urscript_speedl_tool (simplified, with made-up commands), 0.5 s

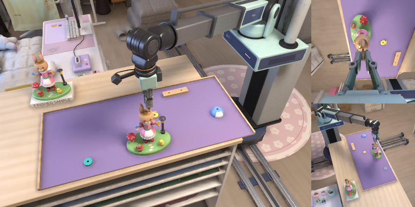R -48 604 607, 0 100 1, -26 0 97, 11. Base. Camera 1669, -3 71 70, 100 4 0

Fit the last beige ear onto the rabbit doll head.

speedl(in_tool([0.000, 0.000, 0.008, 0.00, 0.02, 0.00]), a=5)
rq_move(255)
set_base([0.000, 0.000, 0.000])
